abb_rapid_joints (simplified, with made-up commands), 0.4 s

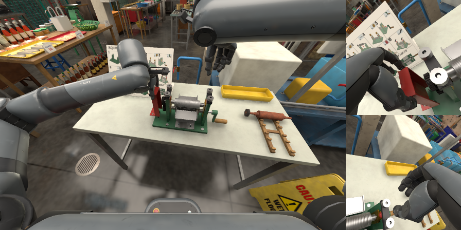R joints 119 67 -92 118 90 -102 118, 541 -151 1104, -1 0 -100, 65 -76 0, 31, tips 17 23 124, 26 71 125, 6 71 124, -13 40 67. L joints 65 60 -54 125 54 -87 72, 564 89 986, 0 0 -100, -100 5 0, 38, tips 17 -8 124, 27 -80 125, 6 -45 64, -14 -43 57. Torso joints 563. Base. Head 0 49. Camera 129 0 1315, 66 0 -75, 0 -100 0
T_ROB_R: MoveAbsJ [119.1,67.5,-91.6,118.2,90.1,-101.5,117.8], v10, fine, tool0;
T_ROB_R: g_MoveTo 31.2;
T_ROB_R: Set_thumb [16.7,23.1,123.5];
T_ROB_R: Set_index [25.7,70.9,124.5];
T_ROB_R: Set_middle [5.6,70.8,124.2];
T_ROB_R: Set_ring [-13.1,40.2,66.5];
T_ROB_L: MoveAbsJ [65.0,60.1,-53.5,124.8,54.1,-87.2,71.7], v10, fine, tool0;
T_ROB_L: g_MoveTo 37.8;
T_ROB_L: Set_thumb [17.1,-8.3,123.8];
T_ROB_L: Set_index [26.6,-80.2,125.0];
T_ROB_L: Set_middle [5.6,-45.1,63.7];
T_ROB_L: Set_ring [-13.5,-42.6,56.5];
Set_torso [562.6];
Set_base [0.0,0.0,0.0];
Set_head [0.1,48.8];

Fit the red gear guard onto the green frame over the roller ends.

T_ROB_R: MoveAbsJ [119.1,67.5,-91.6,118.3,90.2,-101.5,117.8], v10, fine, tool0;
T_ROB_R: g_MoveTo 31.3;
T_ROB_R: Set_thumb [16.5,23.2,123.8];
T_ROB_R: Set_index [25.9,70.8,124.5];
T_ROB_R: Set_middle [5.6,70.7,124.2];
T_ROB_R: Set_ring [-13.2,40.2,66.6];
T_ROB_L: MoveAbsJ [64.8,59.8,-53.9,124.7,53.6,-87.2,72.0], v10, fine, tool0;
T_ROB_L: g_MoveTo 22.4;
T_ROB_L: Set_thumb [19.1,-30.3,121.7];
T_ROB_L: Set_index [24.6,-59.3,121.1];
T_ROB_L: Set_ring [-13.5,-42.7,56.5];
Set_base [0.1,0.0,0.0];
